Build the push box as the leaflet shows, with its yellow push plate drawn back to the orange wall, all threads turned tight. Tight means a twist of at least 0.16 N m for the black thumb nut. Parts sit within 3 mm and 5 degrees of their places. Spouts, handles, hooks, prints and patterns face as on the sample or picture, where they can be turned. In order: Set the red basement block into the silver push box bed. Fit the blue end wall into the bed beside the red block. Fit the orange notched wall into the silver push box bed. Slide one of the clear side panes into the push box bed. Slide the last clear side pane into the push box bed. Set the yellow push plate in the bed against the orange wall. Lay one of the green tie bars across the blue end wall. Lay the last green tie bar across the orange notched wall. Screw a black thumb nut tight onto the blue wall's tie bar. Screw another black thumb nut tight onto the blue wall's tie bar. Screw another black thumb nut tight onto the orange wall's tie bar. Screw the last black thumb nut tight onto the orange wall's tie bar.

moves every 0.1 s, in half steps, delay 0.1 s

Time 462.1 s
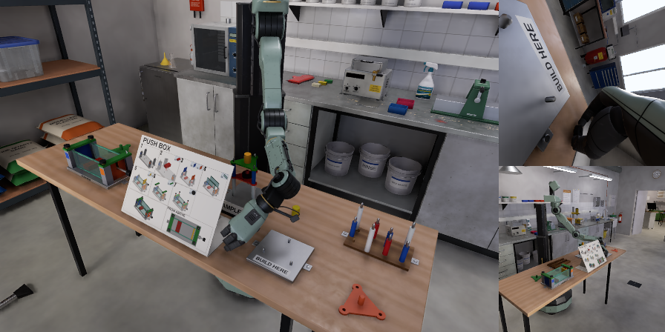C530 R493681441451582530447500415010t520536648i521577650m508553582r486550573e527614535

R500498500
R500488500
R500472500m500500499
R498448496t501504499r500500499
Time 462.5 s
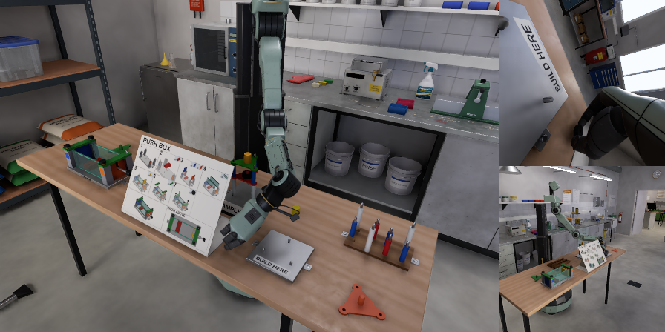C530 R492678441451582530447500415010t519536648i521577650m508553582r486550573e527615536

R498428486500500498500
R496418464498500498500
R490416444498498498500t500505499i500495499
R474414446498498498500i501495499
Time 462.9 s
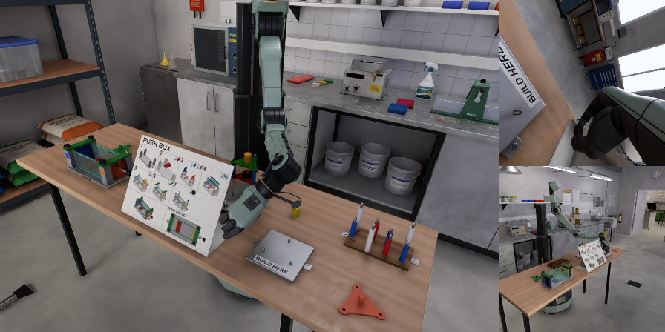C530 R491661433452583529448499415010t520536648i521577650m509553581r486550572e527610531

R458414464498496500500
R442418492500494500500m500500499
R430424518500494498500
R424434538500492500500t501505499r500500499
